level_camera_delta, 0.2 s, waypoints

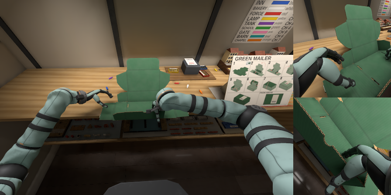R 55 490 339, 2 99 -17, -19 17 97, 81, tips 12 -16 99, 18 88 105, 3 90 105. L -209 434 386, 70 71 -7, -15 5 -99, 57, tips 12 -4 105, 18 -74 106, 4 -74 105. Base. Head -3 39. Camera 1363, 1 72 69, 100 -1 0

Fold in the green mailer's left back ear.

R501509499496500500500t500503501i500502500m502498501 L496503505494491486501t500500500i500499500m500500500 B500500500
